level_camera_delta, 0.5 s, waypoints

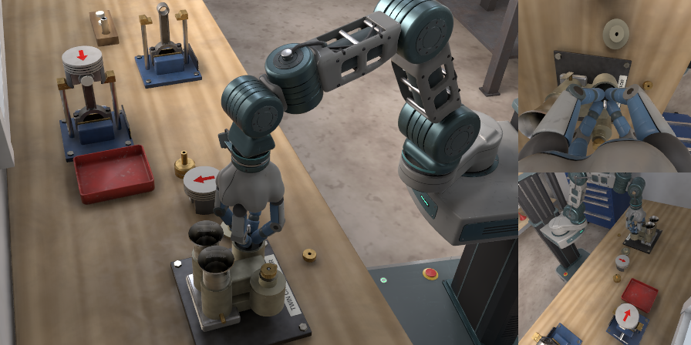R 4 766 729, 0 100 0, 95 0 -32, 8, tips 0 -13 157, 14 0 158, 0 14 157, -13 0 158. Camera 875, 2 65 76, 100 -3 0

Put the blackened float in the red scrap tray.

R500410500500500500492t500512493i478500488m500482490r519500489
